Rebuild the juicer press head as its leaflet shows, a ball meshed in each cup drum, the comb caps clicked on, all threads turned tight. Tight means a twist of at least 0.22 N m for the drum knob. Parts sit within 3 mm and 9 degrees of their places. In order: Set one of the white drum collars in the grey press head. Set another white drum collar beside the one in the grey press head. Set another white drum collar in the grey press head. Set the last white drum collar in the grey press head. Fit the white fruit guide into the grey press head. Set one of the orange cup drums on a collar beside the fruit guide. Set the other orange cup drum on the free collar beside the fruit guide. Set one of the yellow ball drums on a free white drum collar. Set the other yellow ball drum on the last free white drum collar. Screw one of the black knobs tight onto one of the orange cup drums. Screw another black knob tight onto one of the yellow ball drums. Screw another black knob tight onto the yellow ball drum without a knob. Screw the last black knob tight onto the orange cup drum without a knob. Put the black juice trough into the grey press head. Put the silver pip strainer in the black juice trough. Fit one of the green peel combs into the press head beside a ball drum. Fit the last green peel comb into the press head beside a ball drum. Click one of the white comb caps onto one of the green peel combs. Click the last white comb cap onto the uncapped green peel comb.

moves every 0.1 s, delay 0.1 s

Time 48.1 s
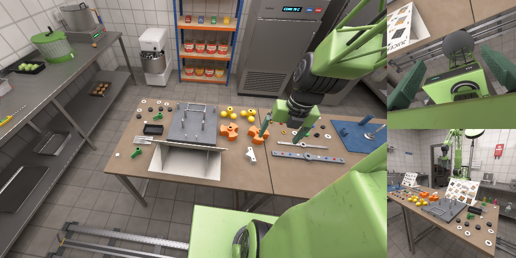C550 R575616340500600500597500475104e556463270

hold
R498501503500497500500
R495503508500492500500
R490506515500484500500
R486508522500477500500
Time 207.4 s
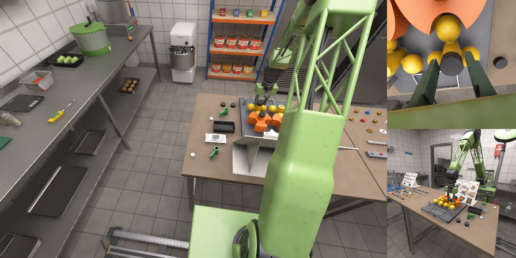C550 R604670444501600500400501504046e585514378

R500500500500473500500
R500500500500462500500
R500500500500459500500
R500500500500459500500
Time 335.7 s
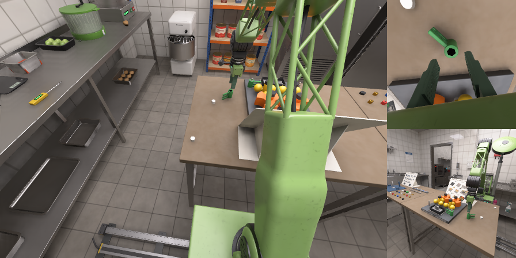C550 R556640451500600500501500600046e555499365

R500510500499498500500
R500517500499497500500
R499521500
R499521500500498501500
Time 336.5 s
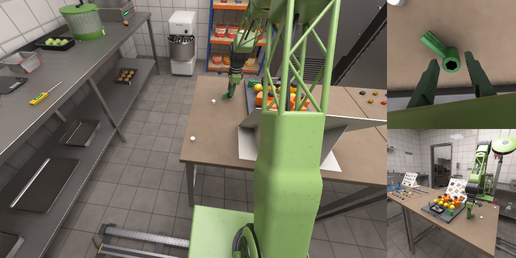C550 R556653451500600500497500600046e555505372

R500505500
R500501500
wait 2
R500500500500500500460
R500500500500500500460
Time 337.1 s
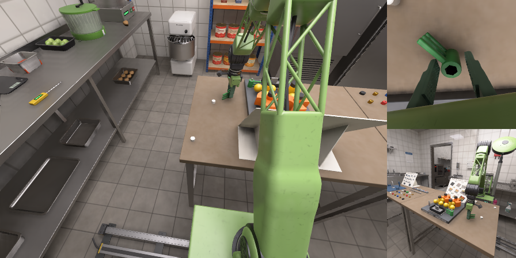C550 R556655451500600500497500600046e555506374

R500500500500500500460
R500500500500500500466
hold
hold
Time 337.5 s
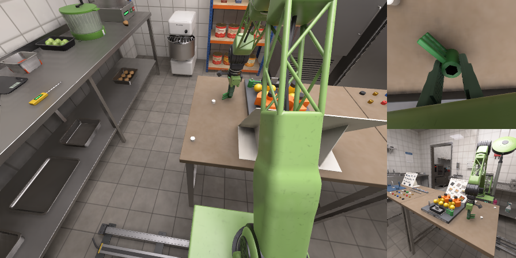C550 R556655451500600500497500600027e555506374

R500495500
R500487500
R503475500
R507464500500501500500
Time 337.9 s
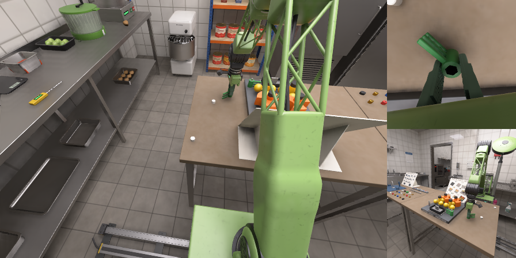C550 R556653451500600500497500600027e555505372

R516457501500504500500
R528457502500506500500
R538462503500507500500
R544468503500509500500
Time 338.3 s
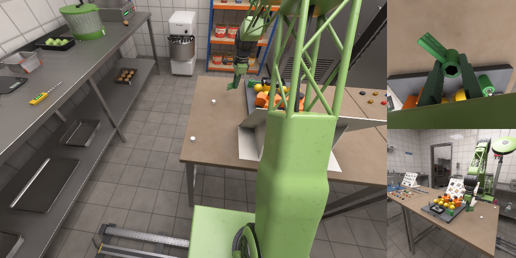C550 R563636451500600500502500600027e559498363

R549474504500510500500
R552480504500510500500
R554484504500510500500
R554487504500510499500
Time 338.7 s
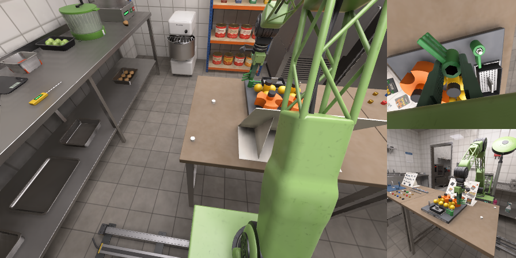C550 R583624453499600500515500599027e569495359

R555491504500511499500
R555493504500511499500
R556496504500511500500
R556498504500511500500
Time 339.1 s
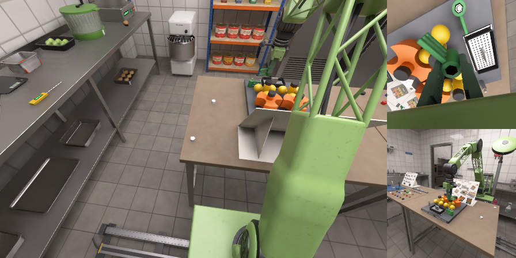C550 R607620454500600500531500595027e581497359

R556501504500511500500
R556504504500511499500
R555507503500511499500
R555510504500510500500
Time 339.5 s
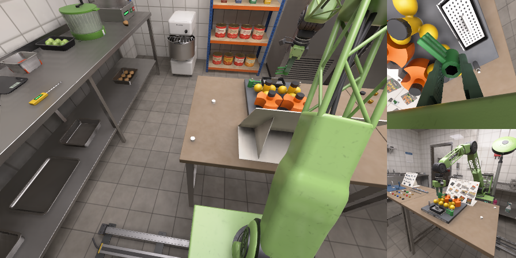C550 R631620456500600500546501589027e594502361

R551514504500510500500
R544519503500509499500
R532520502501506499500
R518518501501503499500
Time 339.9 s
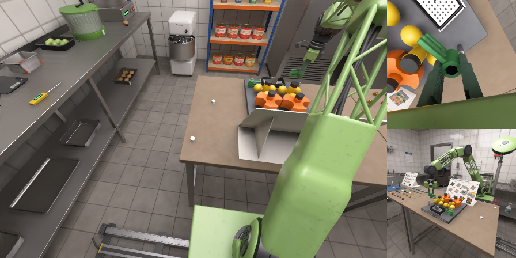C550 R653626457500600499559501581027e606510366

R508513500500502500500
hold
hold
hold
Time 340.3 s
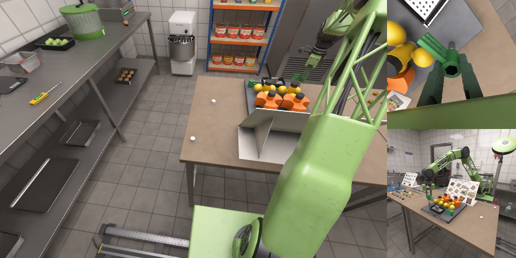C550 R658632458500600500562501579027e610514368

hold
R500506501
R500511501
R500514501
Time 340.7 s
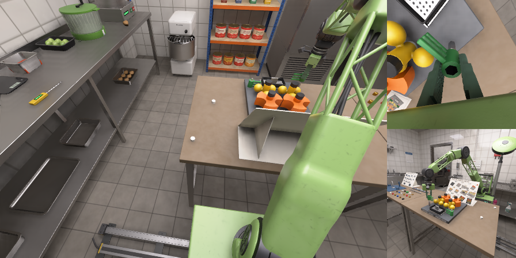C550 R658632458500600500562500579027e610514368

R500513500
R500513500
R500514500
R500514500
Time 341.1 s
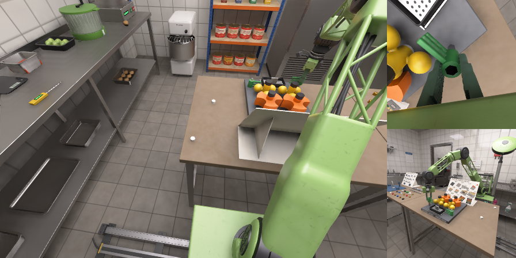C550 R658638458500600500562500579027e611516370

R500514500
R500514500
R500514500
R500513500
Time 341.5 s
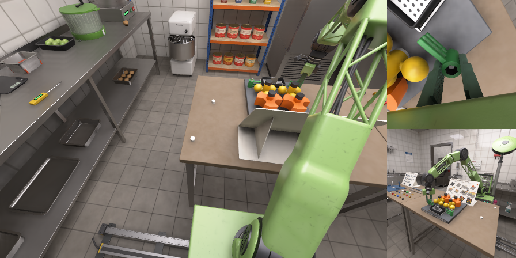C550 R658644458500600500562500579027e613519372

R500511500
R500507500
hold
hold
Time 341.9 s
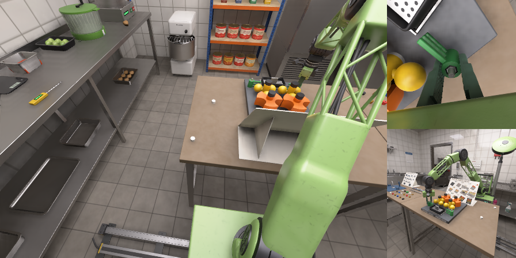C550 R658648458500600500561500579027e613520373

hold
R500501500500500500516
hold
hold
hold
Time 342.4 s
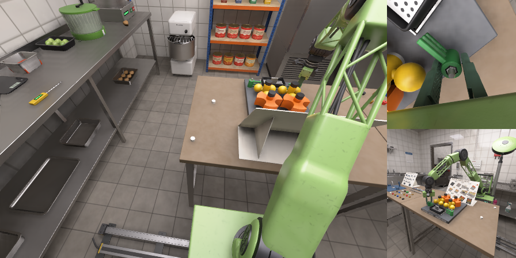C550 R658649458500600500562500579033e613520373

R500498500
R500492500
R500483500
R500472500
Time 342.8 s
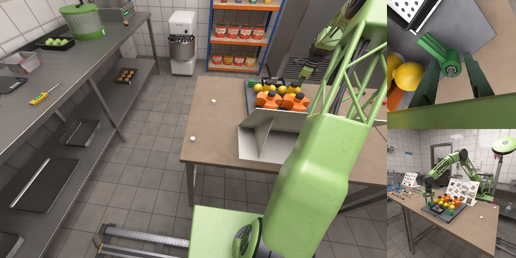C550 R658647458500600500562500579043e613520373

R497464500
R486460498
R473463495
R460472493
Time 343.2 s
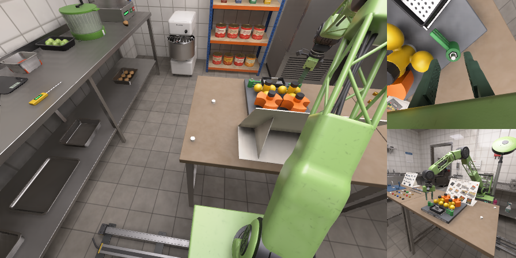C550 R655633458500600500562500579043e609514368

R452482491
R448490492
R448493491
R447497491
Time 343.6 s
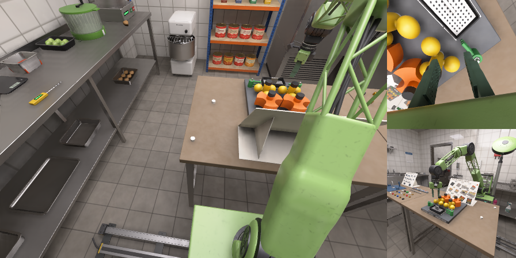C550 R636624454500600500562500579043e597504362

R446498490
R447501491
R447502491
R447504491
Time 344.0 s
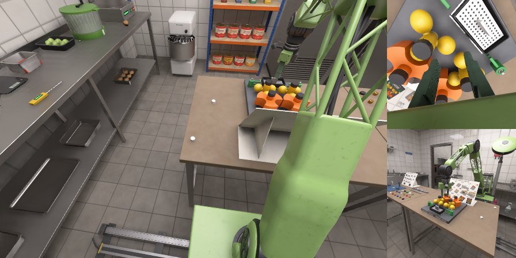C550 R614624450500600500562500579043e584497358

R447504491
R447505491500500500500
R447507491
R447507490
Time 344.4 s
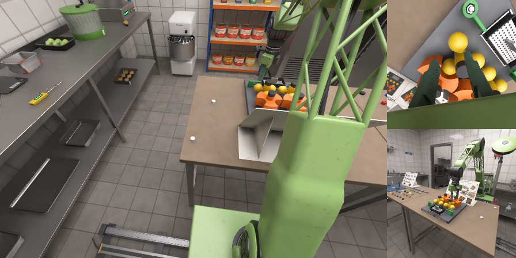C550 R591626446500600500562500579043e572493355

R448508491
R448510492
R448512491
R449513491
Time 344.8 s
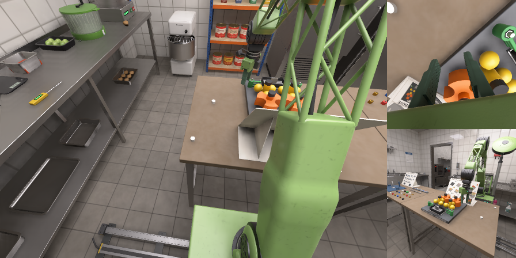C550 R571629443501600500562499579043e561492354

R449515491
R450518491
R452520492
R458522493
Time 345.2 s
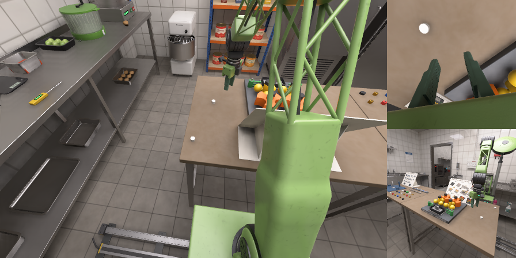C550 R546636439501600500562500579043e549492355

R466524494
R479521497
R490517498
R497509499
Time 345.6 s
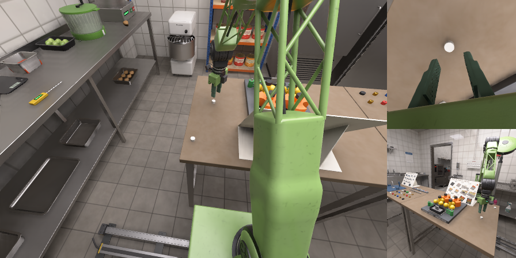C550 R532645436501600500562500579043e541496360

hold
hold
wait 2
R499506501500500500495
R499514502
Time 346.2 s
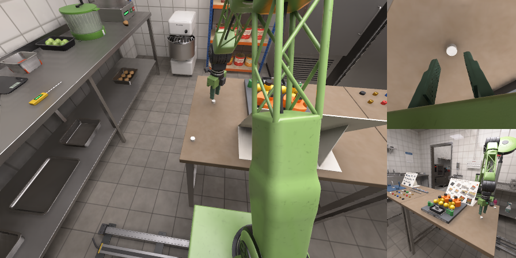C550 R531648436500600500562500579043e540497361

R499520502
R500522501
R500519501
R500514500
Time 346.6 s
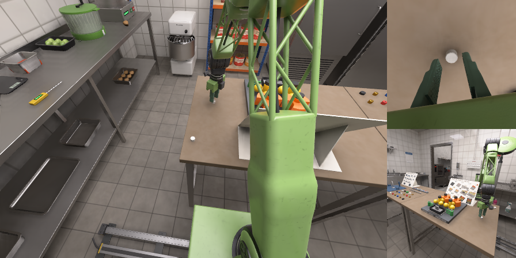C550 R531655437500600500562500579038e539501366

R500507499
R500503500
hold
hold
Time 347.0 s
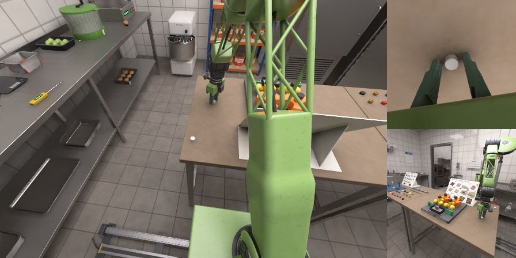C550 R531659437500600500562500579038e539503369

R500500500500500500462
hold
hold
hold
hold
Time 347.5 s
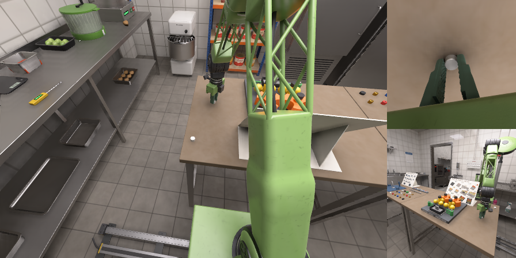C550 R531659437500600500562500579022e539503369

hold
R500498500
R500491500
R502482501
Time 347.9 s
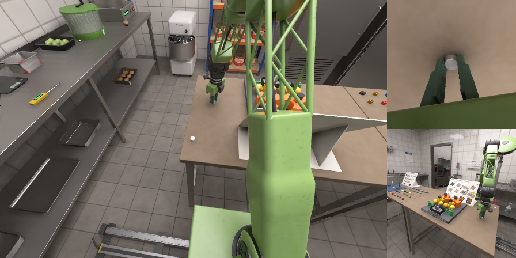C550 R531659437500600500562500579021e539502369

R511474506
R522469512
R534470518
R542475521
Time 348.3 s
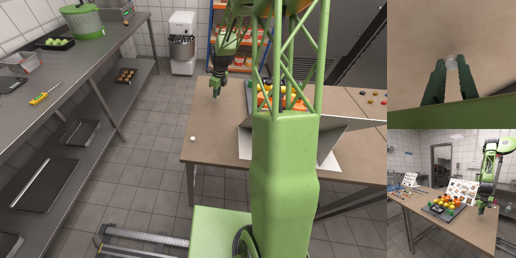C550 R535649439500600500562500579021e543498364

R547481524
R548483525
R549486526
R549488526
